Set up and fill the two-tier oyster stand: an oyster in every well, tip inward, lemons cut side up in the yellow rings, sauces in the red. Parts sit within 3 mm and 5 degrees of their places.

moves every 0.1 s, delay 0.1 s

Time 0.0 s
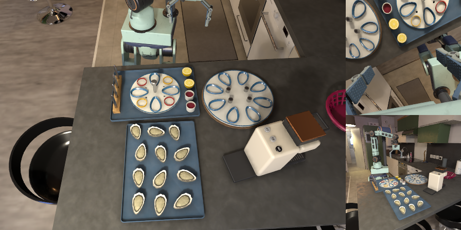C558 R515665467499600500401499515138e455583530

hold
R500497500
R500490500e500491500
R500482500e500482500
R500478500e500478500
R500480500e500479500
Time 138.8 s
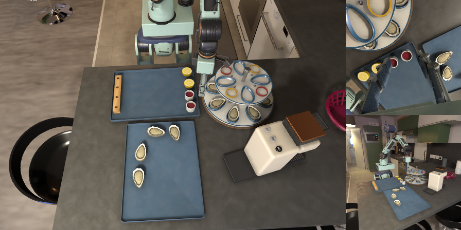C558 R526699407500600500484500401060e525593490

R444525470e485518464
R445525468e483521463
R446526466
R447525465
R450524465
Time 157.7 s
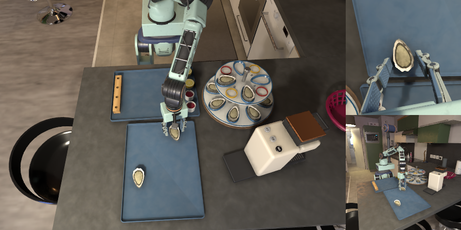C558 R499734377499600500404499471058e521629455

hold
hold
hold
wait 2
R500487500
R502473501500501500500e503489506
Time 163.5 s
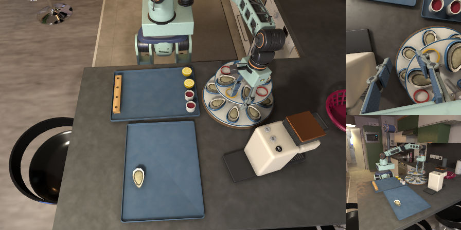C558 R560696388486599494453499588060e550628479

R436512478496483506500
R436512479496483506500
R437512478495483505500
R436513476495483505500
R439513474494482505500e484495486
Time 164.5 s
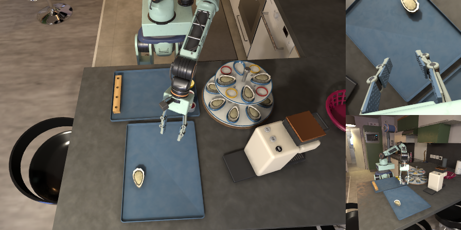C558 R496710361483593468410499543060e532622465

R451515454492479502500
R454515452491478502500
R457515453491478501500
R464514457492479500500
R474509467493484499500
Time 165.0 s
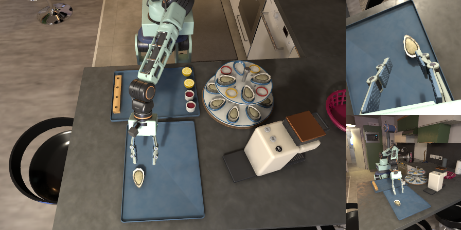C558 R469719335498587451400498501060e504629449

R483506478494489499500
R493502489
hold
R502500499
hold
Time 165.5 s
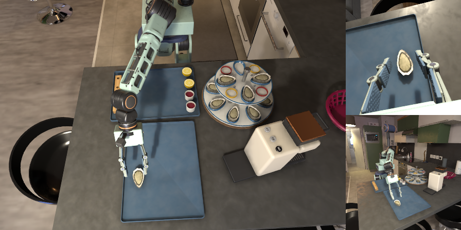C558 R462722327505584446401499488060e488637444

R501502500
R502507500500499500500
R503514501501499500500
R502519501501499500500
R502520501
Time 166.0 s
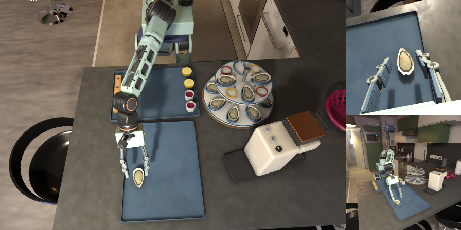C558 R463725327506584446401499487060e488638443

R501517501e501510497
R500514501e501509497
R500509500e500505499
R500505500e500504498
hold
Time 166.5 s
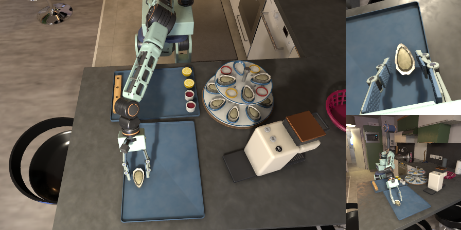C558 R463733327506584446401499486060e488643442

hold
hold
R500500500500500500480
hold
hold
hold
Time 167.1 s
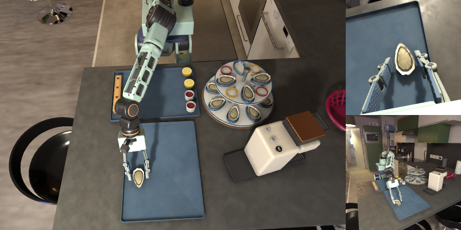C558 R463734327506584446401499486048e488643442

hold
hold
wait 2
Re495497500
Re487493501
R499500500e482491502
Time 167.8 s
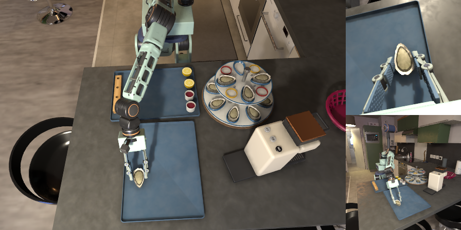C558 R463734327506584447401499486043e487643442

Re481492502
Re481493502
Re481495502
Re481496502
R499500500e482497502
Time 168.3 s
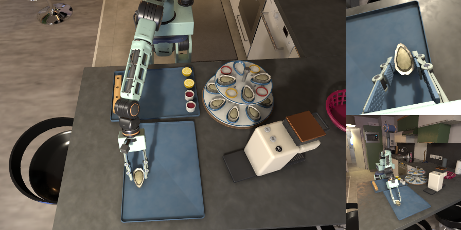C558 R463734327506584446401499486043e478639443

Re482498502
Re482499503
Re483501502
Re484501503
Re484502503
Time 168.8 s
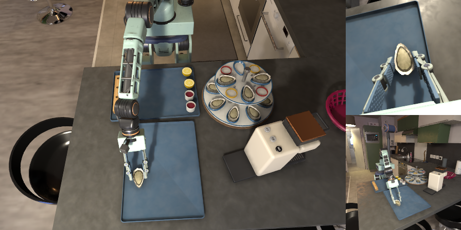C558 R463734327506584446401499486043e469638444

R500501501e483503503
Re483504503
Re483506502
Re484507502
R499493500
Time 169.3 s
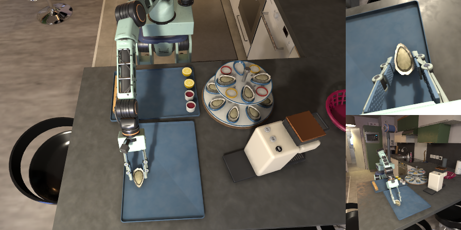C558 R463734327506584446401499486043e460640446

R499482501
R503466504
R508455509
R517453518501500500500e503456517
R526458527501501500500e507451522
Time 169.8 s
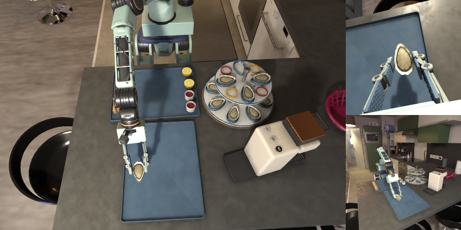C558 R465718330506584446401499486043e458631449

R533467535e514449525
R539476542
R542483545501501500500
R543487545
R544488546
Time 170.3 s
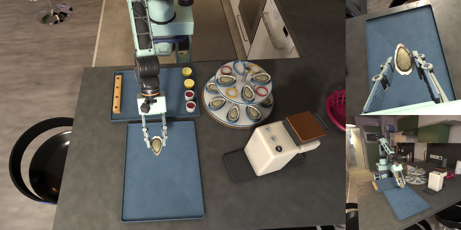C558 R482704348506584446401499488043e467604463

R544488547501501500500
R543489546
R544490546
R545491546501501500500
R544491546
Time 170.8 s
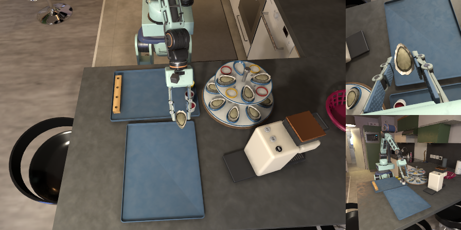C558 R508697376505584446401499489043e485587480

R544492547501501500500
R543493547
R544494546501501500500
R545495546
R545496547
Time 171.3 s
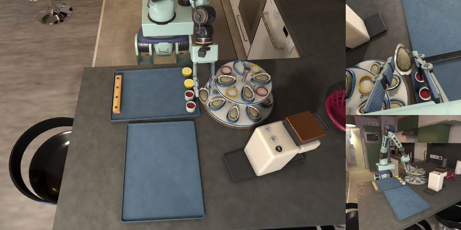C558 R529693399504584446400499491043e498579499

R544496547500501500500
R544497547
R544498547501501500500
R543499547
R542500546501501499500
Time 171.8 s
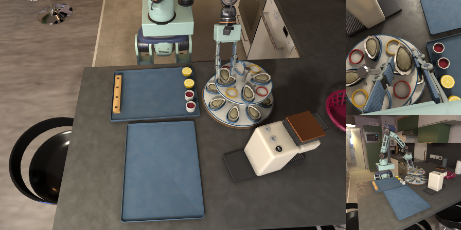C558 R555691427502584446400498493043e504577511

R541503544
R538507540
R529511530500500500500
R518514519e515506495
R508512509501500500500
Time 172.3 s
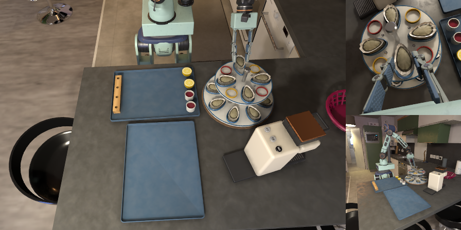C558 R574695447502584446400498494043e512578515

R502506502
hold
hold
R500500500
R501504498
R501509497
